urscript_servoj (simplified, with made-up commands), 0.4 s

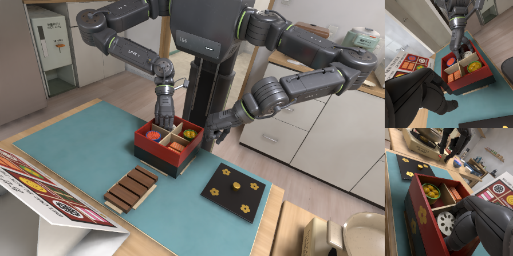R joints 72 22 -106 120 24 -63 82, 383 72 808, -1 11 -99, 81 59 6, 35, tips 12 6 104, 13 72 106, 5 37 62, -8 34 55, -18 33 50. L joints 79 77 -93 116 106 -49 -41, 428 250 886, 0 0 -100, -35 94 0, 6, tips 12 -26 105, 13 -53 105, 5 -36 63, -9 -34 55, -18 -33 50. Torso joints 682. Base. Camera 927 381 1281, -75 -31 -59, -48 86 17
right: servoj([1.2634, 0.3774, -1.8568, 2.0886, 0.4237, -1.0930, 1.4297])
right: rq_move(143)
right: set_thumb([0.012, 0.006, 0.104])
right: set_index([0.013, 0.072, 0.106])
right: set_middle([0.005, 0.037, 0.062])
right: set_ring([-0.008, 0.034, 0.055])
right: set_little([-0.018, 0.033, 0.050])
left: servoj([1.3823, 1.3441, -1.6165, 2.0194, 1.8429, -0.8505, -0.7171])
left: rq_move(235)
left: set_thumb([0.012, -0.026, 0.105])
left: set_index([0.013, -0.053, 0.105])
left: set_middle([0.005, -0.036, 0.063])
left: set_ring([-0.009, -0.034, 0.055])
left: set_little([-0.018, -0.033, 0.050])
set_torso([0.682])
set_base([0.000, 0.000, 0.0000])

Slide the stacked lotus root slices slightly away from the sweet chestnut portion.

right: servoj([1.2628, 0.3773, -1.8571, 2.0868, 0.4242, -1.0914, 1.4294])
right: rq_move(168)
right: set_thumb([0.012, 0.012, 0.104])
right: set_index([0.013, 0.067, 0.105])
right: set_middle([0.005, 0.037, 0.061])
right: set_ring([-0.008, 0.034, 0.056])
left: servoj([1.3822, 1.3435, -1.6165, 2.0185, 1.8434, -0.8507, -0.7175])
left: set_thumb([0.012, -0.025, 0.105])
left: set_index([0.012, -0.053, 0.106])
set_base([0.000, 0.000, 0.0001])
